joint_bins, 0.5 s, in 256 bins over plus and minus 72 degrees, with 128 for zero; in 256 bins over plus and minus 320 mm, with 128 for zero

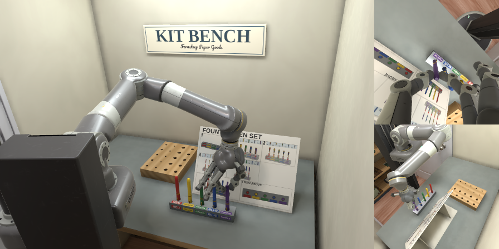R joints 3 79 -80 117 54 94 103, 287 -402 151, -2 5 -100, -36 93 5, 9, tips 0 -18 175, 30 95 176, 0 14 178, -30 103 173. Torso joints 885. Base. Camera -603 -365 875, 89 10 -45, 8 -100 -6

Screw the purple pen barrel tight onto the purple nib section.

128 122 130 128 125 122 109 33 128 123 129 128 128 128 128 134 130 128 125 130 128 128 128 128
